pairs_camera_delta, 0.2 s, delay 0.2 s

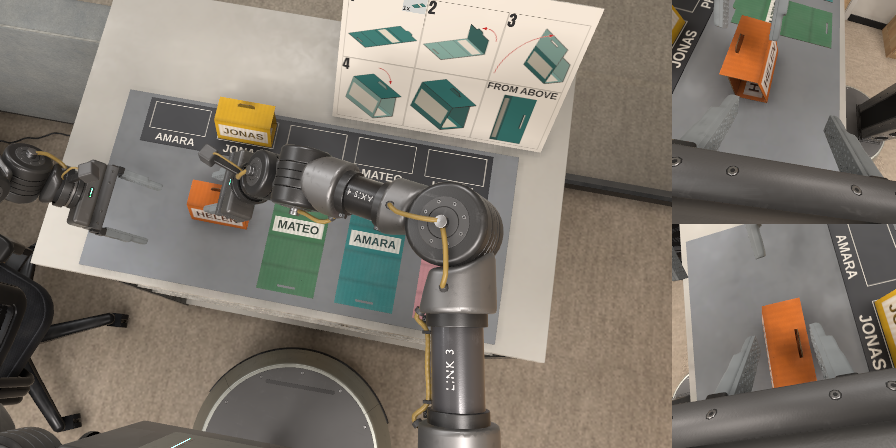R -217 -57 1049, -60 7 80, 19 -95 22, 53. L -339 -20 1042, 76 29 58, -19 96 -22, 90. Base. Camera 1879, -1 -23 -97

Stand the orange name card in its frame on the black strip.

R: position x=-2 y=+0 z=+0 rotation rx=+0.1 ry=+0.2 rz=+0.0 grip=+20 | L: position x=+0 y=+0 z=+0 rotation rx=-0.1 ry=+0.0 rz=+0.0 | base forward=+0 left=+0 turn_left=+0.0
